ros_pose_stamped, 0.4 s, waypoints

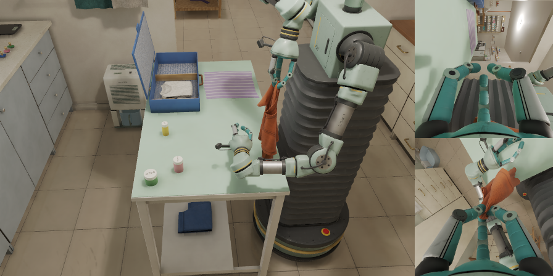R 330 225 1240, 20 30 -93, -87 -39 -31, 0, tips 0 -4 147, 2 10 146, -11 2 149. L 430 117 951, -6 -100 -4, 50 -6 86, 15, tips 0 16 147, 14 -8 147, -13 -8 146. Base. Camera 616 1196 1855, -4 -75 -66, -100 5 -1
right_pose: {position: {x: 0.3299, y: 0.2249, z: 1.2405}, orientation: {x: -0.832, y: 0.524, z: -0.005, w: 0.182}}
right_gripper: {position: 0.0003}
right_thumb: {thumb_x: 0.0000, thumb_y: -0.0036, thumb_z: 0.1468}
right_index: {index_x: 0.0017, index_y: 0.0095, index_z: 0.1461}
right_middle: {middle_x: -0.0110, middle_y: 0.0022, middle_z: 0.1490}
left_pose: {position: {x: 0.4301, y: 0.1174, z: 0.9511}, orientation: {x: 0.701, y: 0.167, z: -0.201, w: 0.663}}
left_gripper: {position: 0.0153}
left_thumb: {thumb_x: 0.0000, thumb_y: 0.0158, thumb_z: 0.1465}
left_index: {index_x: 0.0137, index_y: -0.0077, index_z: 0.1465}
left_middle: {middle_x: -0.0133, middle_y: -0.0079, middle_z: 0.1463}
base: {forward: 0.0000, left: 0.0000, turn_left: 0.000}

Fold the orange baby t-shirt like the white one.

right_pose: {position: {x: 0.3295, y: 0.2248, z: 1.2427}, orientation: {x: -0.832, y: 0.524, z: -0.004, w: 0.183}}
right_gripper: {position: 0.0495}
right_thumb: {thumb_x: 0.0000, thumb_y: 0.0271, thumb_z: 0.1232}
right_index: {index_x: -0.0287, index_y: -0.0169, index_z: 0.1113}
right_middle: {middle_x: 0.0311, middle_y: -0.0178, middle_z: 0.1088}
left_pose: {position: {x: 0.4040, y: 0.0605, z: 0.9505}, orientation: {x: 0.698, y: 0.135, z: -0.233, w: 0.664}}
left_thumb: {thumb_x: 0.0000, thumb_y: 0.0159, thumb_z: 0.1465}
left_index: {index_x: 0.0140, index_y: -0.0079, index_z: 0.1467}
left_middle: {middle_x: -0.0136, middle_y: -0.0081, middle_z: 0.1464}
base: {forward: -0.0002, left: -0.0002, turn_left: 0.000}
